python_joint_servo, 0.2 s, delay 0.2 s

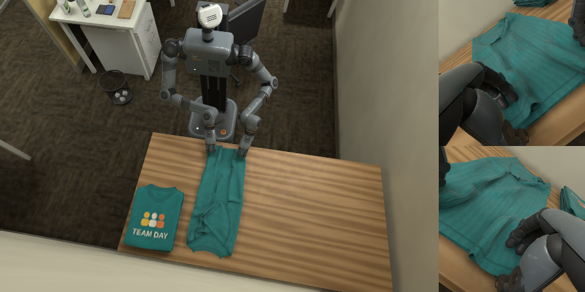R joints 35 13 -63 96 -3 -77 72, 533 111 28, 11 10 -99, 99 9 12, 41, tips 17 18 124, 26 76 125, 6 76 124, -15 76 121. L joints -6 41 -10 120 30 -57 22, 529 284 28, 11 -12 -99, -98 12 -13, 42, tips 17 -17 124, 26 -76 124, 6 -75 124, -15 -76 121. Torso joints 581. Base. Camera 1208 262 1557, -41 -7 -91, -16 99 0
right.servo_j([0.608, 0.219, -1.097, 1.682, -0.051, -1.349, 1.261])
right.gripper.move(0.041)
right.move_thumb(0.017, 0.018, 0.124)
right.move_index(0.026, 0.076, 0.125)
right.move_middle(0.006, 0.076, 0.124)
right.move_ring(-0.015, 0.076, 0.121)
left.servo_j([-0.107, 0.720, -0.181, 2.103, 0.527, -0.998, 0.390])
left.gripper.move(0.042)
left.move_thumb(0.017, -0.017, 0.124)
left.move_index(0.026, -0.076, 0.124)
left.move_middle(0.006, -0.075, 0.124)
left.move_ring(-0.015, -0.076, 0.121)
torso.move(0.581)
base.move(0.000, 0.000, 0.000)

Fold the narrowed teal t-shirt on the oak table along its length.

right.servo_j([0.608, 0.211, -1.100, 1.657, -0.043, -1.341, 1.258])
left.servo_j([-0.102, 0.715, -0.195, 2.082, 0.514, -0.992, 0.386])
left.move_thumb(0.017, -0.018, 0.124)
left.move_middle(0.006, -0.076, 0.124)
